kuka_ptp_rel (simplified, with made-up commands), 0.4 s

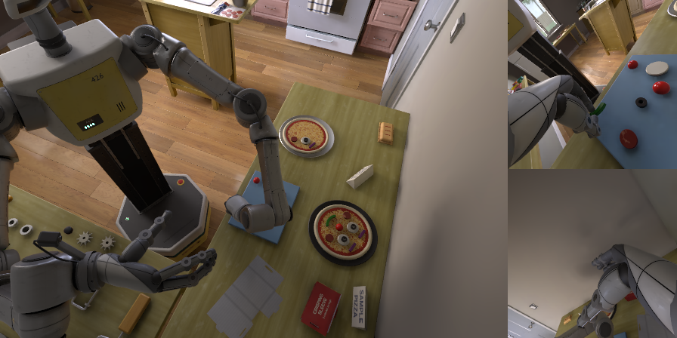R joints 56 40 -21 84 -84 46 -128, 709 -40 1345, -10 98 -17, 99 10 2, 104, tips 9 -10 133, 25 112 135, 7 113 135, -11 113 131. L joints 73 34 -92 53 -67 100 27, 588 173 902, -3 0 -100, 100 -7 -3, 0, tips 18 -39 122, 19 -63 124, 7 -47 76, -11 -43 68. Torso joints 801. Camera 917 -65 1831, -40 37 -84, 67 74 0

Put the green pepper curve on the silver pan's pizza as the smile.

L: PTP_REL {A1 -1.34, A2 8.83, A3 1.76, A4 7.16, A5 5.61, A6 -3.95, A7 11.45}
